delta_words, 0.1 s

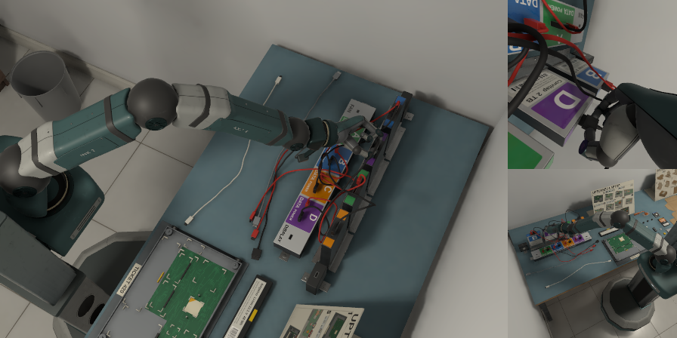R 216 1263 676, 80 41 -44, 45 7 89, 8, tips 16 31 107, 18 63 108, 6 45 63. Base. Camera 1431, -7 89 45, 100 7 0

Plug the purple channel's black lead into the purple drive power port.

R left 1 down 5 near 1 tipaway 2 cw 1 tipright 1 close 8t502511495i502489495m500500500 B500500500
